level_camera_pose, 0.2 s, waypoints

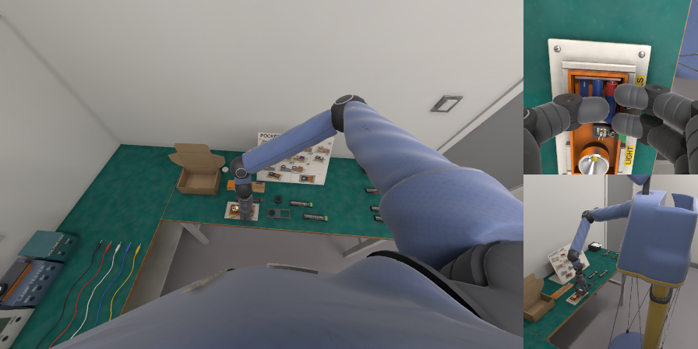R -79 909 377, 0 100 -2, -8 -2 -100, 3, tips 0 -13 158, 15 12 160, -15 12 160. Base. Head -5 55. Camera 935, 0 82 57, 100 0 0
R480727344500600498492498400003t500500500i500500500m500500500 B500500500 E500500

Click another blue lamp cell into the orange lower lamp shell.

R480727344500600498492498400000t500502498i500498499m500498500
